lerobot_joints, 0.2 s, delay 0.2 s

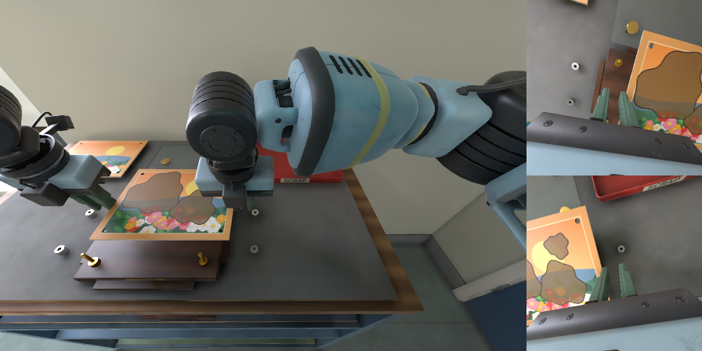R joints 132 8 -87 102 89 -93 95, 448 40 100, 21 -1 -98, 0 -100 1, 18. L joints 124 69 -78 125 90 -95 55, 450 317 100, 19 0 -98, 0 -100 0, 18. Torso joints 336. Base. Head 0 44. Camera 219 0 400, 72 0 -69, 0 -100 0
{"right_j1.pos": 132.4, "right_j2.pos": 7.7, "right_j3.pos": -87.5, "right_j4.pos": 102.5, "right_j5.pos": 89.3, "right_j6.pos": -93.0, "right_j7.pos": 94.5, "right_grip.pos": 16, "left_j1.pos": 124.0, "left_j2.pos": 69.0, "left_j3.pos": -77.6, "left_j4.pos": 124.8, "left_j5.pos": 90.1, "left_j6.pos": -95.3, "left_j7.pos": 55.4, "left_grip.pos": 16, "t1.pos": 335.9, "forward.pos": 0.0, "left.pos": 0.0, "turn_left.pos": 0.0, "pan.pos": -0.1, "tilt.pos": 44.0}

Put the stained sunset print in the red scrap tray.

{"right_j1.pos": 131.4, "right_j2.pos": 19.4, "right_j3.pos": -88.0, "right_j4.pos": 100.8, "right_j5.pos": 88.1, "right_j6.pos": -91.0, "right_j7.pos": 81.0, "right_grip.pos": 18, "left_j1.pos": 124.8, "left_j2.pos": 50.9, "left_j3.pos": -79.9, "left_j4.pos": 112.6, "left_j5.pos": 87.1, "left_j6.pos": -94.8, "left_j7.pos": 60.7, "left_grip.pos": 18, "t1.pos": 336.5, "forward.pos": 0.0, "left.pos": 0.2, "turn_left.pos": 0.0, "pan.pos": -0.2, "tilt.pos": 44.0}
